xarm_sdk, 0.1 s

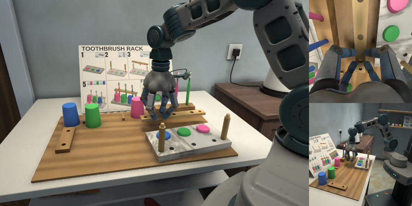R 474 -202 831, 1 0 -100, -19 98 0, 36, tips 0 -28 155, 27 0 155, 0 27 155, -28 0 155. Base. Camera 87 300 1147, 58 -71 -40, -77 -64 3
arm.set_servo_cartesian([474.2, -201.8, 831.4, 179.9, 0.4, -169.2])
arm.set_gripper_position(191)
arm.move_thumb(0.0, -27.7, 155.3)
arm.move_index(27.3, 0.0, 155.2)
arm.move_middle(0.0, 27.4, 155.2)
arm.move_ring(-27.7, 0.0, 155.5)
base.move(0.0, 0.0, 0.0)

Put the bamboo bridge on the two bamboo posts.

arm.set_servo_cartesian([440.5, -180.9, 859.3, 179.8, 0.2, -168.6])
arm.set_gripper_position(111)
arm.move_thumb(0.0, -10.6, 147.3)
arm.move_index(-0.7, 0.0, 140.2)
arm.move_middle(0.0, -0.6, 140.2)
arm.move_ring(-0.7, 0.0, 140.5)
base.move(0.1, 0.0, 0.0)
